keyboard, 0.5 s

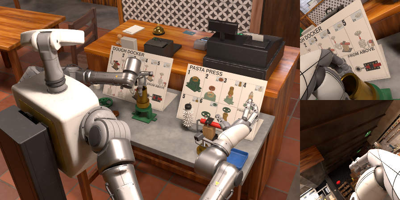R 242 727 982, 9 -2 100, 90 -43 -9, 104, tips 9 -10 133, 25 112 135, 7 113 135, -11 113 131. L -106 1001 1566, 1 100 0, -10 0 -99, 49, tips 13 -18 135, 26 -82 136, 7 -84 136, -11 -43 72. Base. Camera 1174, -4 56 83, 100 6 0

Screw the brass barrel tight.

L> w1 e21 x17 thumb 1 -11 -3 index -1 8 -1 middle 0 8 -2 ring 0 0 -4
